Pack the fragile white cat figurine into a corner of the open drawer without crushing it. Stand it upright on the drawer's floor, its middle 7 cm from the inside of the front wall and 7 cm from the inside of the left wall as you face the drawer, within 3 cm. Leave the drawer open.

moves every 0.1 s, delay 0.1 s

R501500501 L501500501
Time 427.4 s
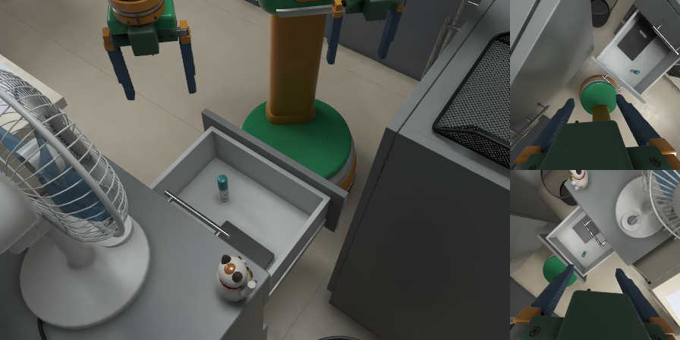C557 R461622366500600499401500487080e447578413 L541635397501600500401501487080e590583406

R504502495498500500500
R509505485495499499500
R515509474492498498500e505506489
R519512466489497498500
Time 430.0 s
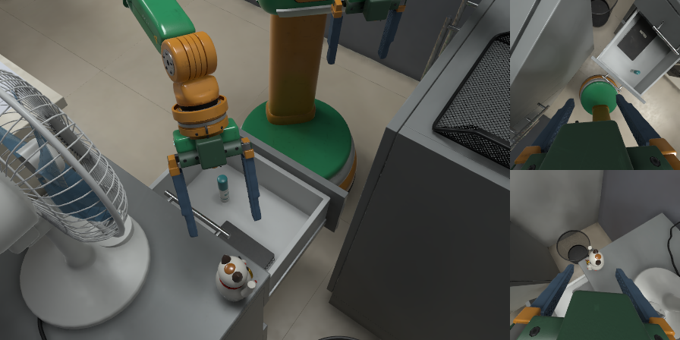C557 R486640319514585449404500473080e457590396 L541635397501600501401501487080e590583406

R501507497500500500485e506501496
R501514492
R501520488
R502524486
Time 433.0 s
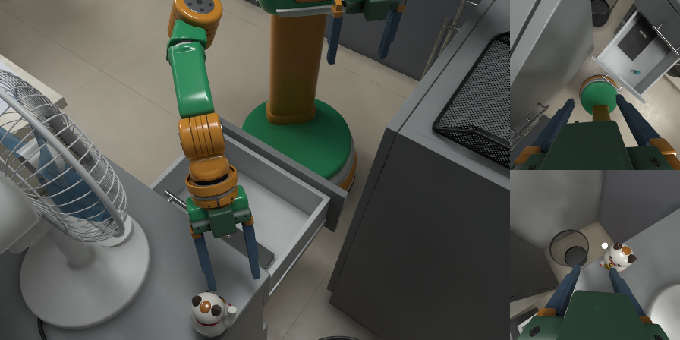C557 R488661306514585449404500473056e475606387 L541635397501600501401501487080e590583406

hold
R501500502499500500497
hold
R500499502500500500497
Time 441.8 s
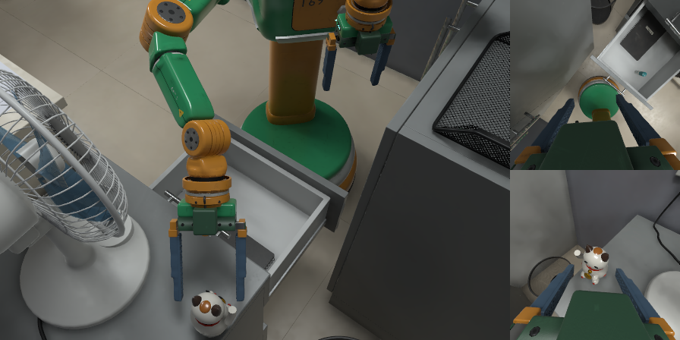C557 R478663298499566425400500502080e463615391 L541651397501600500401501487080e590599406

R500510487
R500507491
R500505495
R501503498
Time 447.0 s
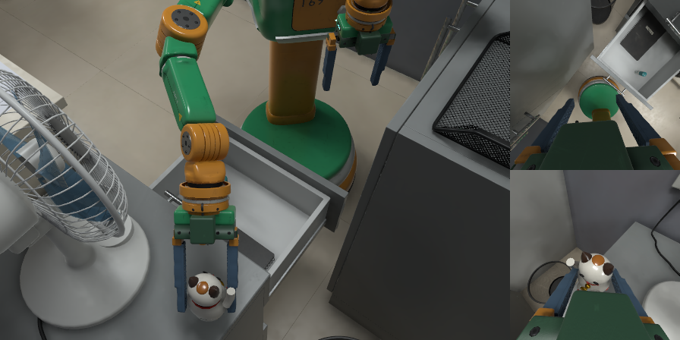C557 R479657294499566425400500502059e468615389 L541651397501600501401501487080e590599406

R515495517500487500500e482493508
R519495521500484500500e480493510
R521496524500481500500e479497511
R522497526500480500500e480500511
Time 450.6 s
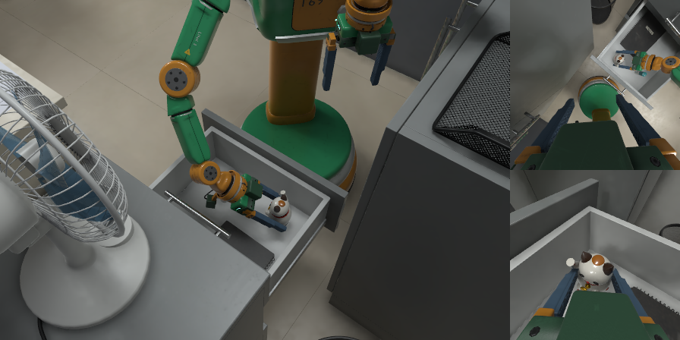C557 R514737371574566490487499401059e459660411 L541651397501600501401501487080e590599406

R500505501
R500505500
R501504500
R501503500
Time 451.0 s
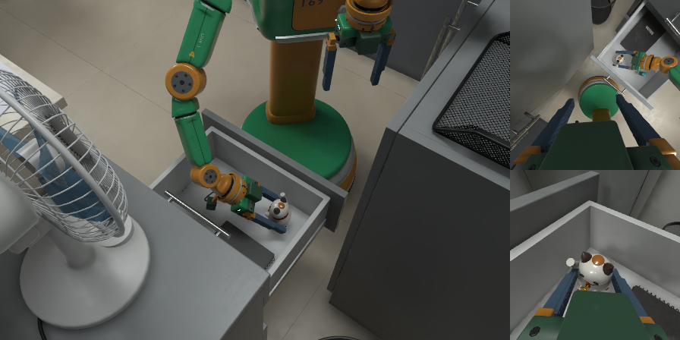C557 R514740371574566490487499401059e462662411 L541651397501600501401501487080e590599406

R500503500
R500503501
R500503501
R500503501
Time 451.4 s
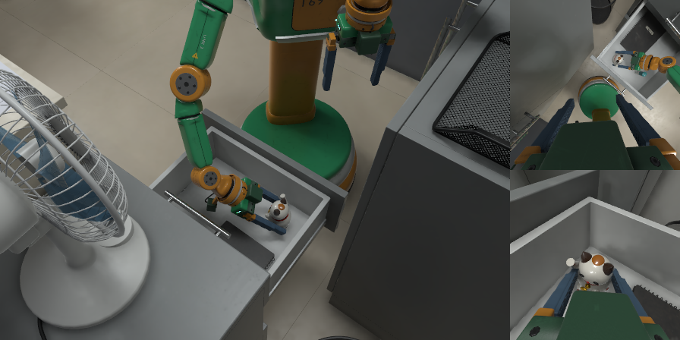C557 R514741372574566490487499401059e464663411 L541651397501600501401501487080e590599406

R500503500
R501503501
R500499501
hold
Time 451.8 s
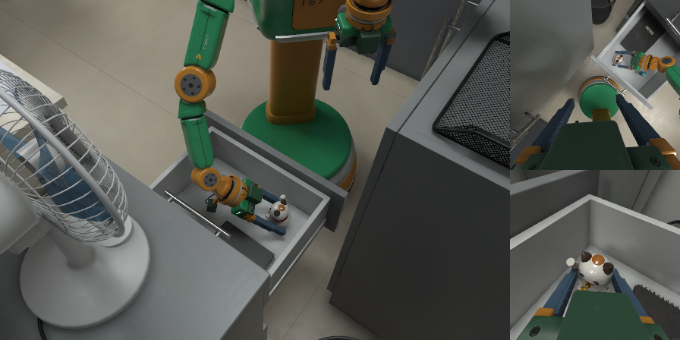C557 R514742371575566490487499401059e466664411 L541651397501600500401501487080e590599406

hold
hold
hold
hold
R500500500500500500521
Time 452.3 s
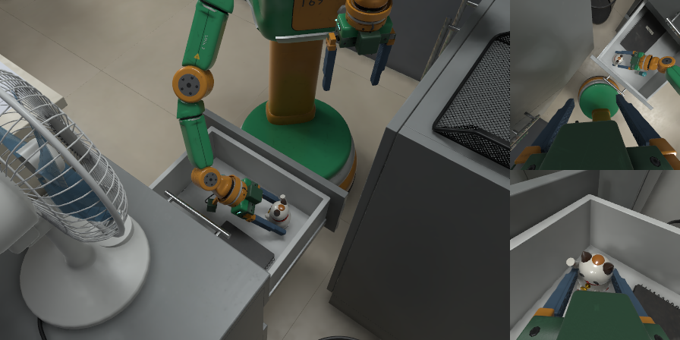C557 R514742372574566490487499401059e465664411 L541651397501600501401501487080e590599406

hold
hold
R501499501
R500498501
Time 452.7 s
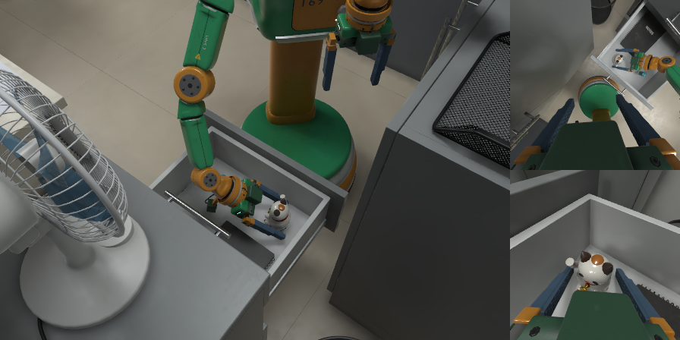C557 R514742371574566490487499401080e466664411 L541651397501600501401501487080e590599406

R496495501
R492491502
R489486502
R489480502
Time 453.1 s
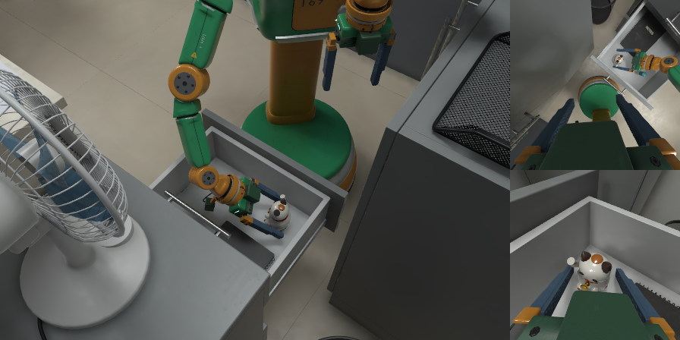C557 R512740372574566490487499401080e462662411 L541651397501600501401501487080e590599406

R489471501
R491462502
R495457501
R500457501
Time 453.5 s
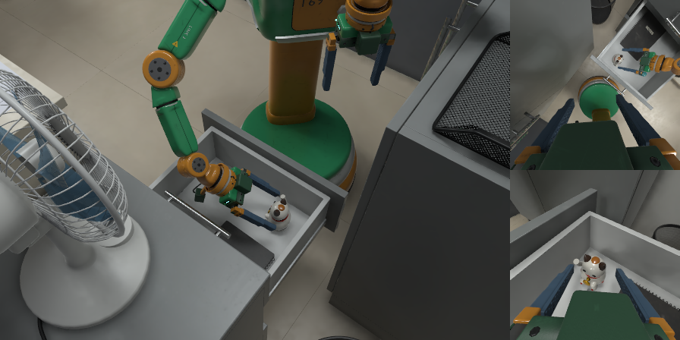C557 R507729372574567490487499401080e450654413 L541651397501600501401501487080e590599406

R503461500
R504468500
R503477500
R502484501
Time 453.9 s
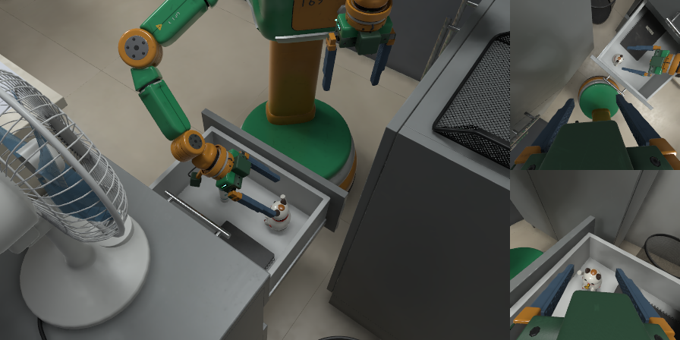C557 R507713372574567490487499401080e442644415 L541651397501600501401501487080e590599406

R501492501
R501497501
hold
hold
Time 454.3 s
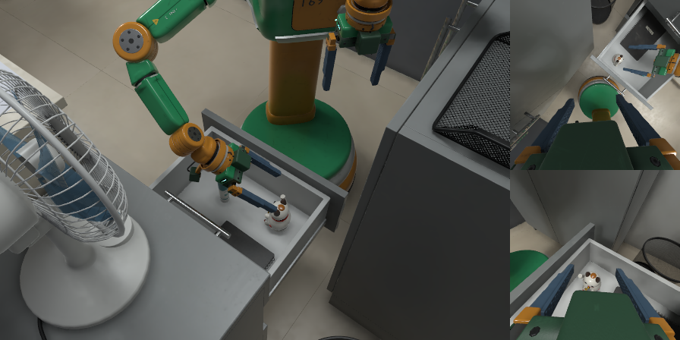C557 R508709372574567490487499401080e441642415 L541651397501600501401501487080e590599406

hold
hold
R500500499
hold
hold
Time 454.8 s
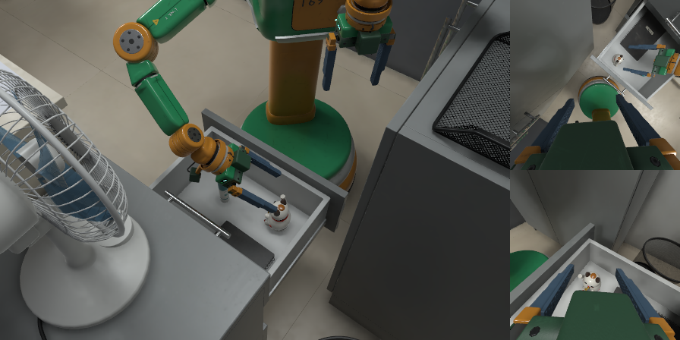C557 R508709372574566490487500401080e441642415 L541651397501600501401501487080e590599406

R501499500
hold
hold
hold
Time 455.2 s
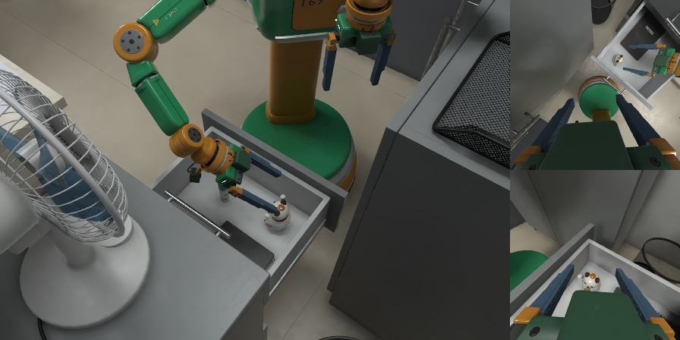C557 R508709372574566490487499401080e441642415 L541651397501600501401501487080e590599406

hold
hold
hold
hold
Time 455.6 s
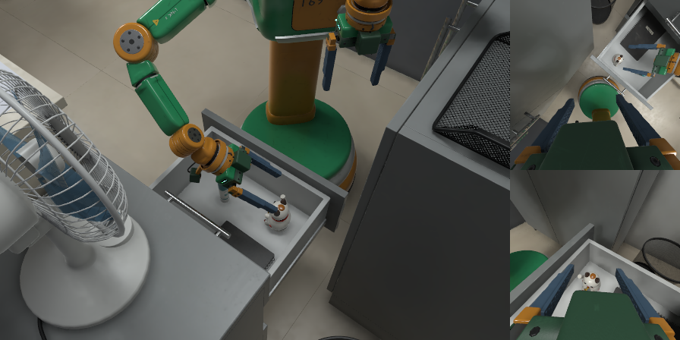C557 R508709372574566490487499401080e441642415 L541651397501600501401501487080e590599406

hold
hold
hold
hold
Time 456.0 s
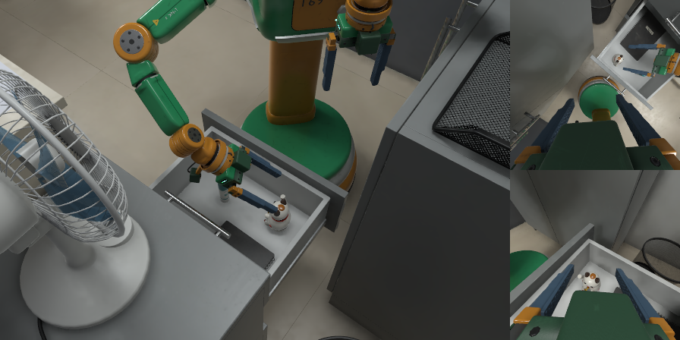C557 R508709372574566490487500401080e441642415 L541651397501600501401501487080e590599406

done
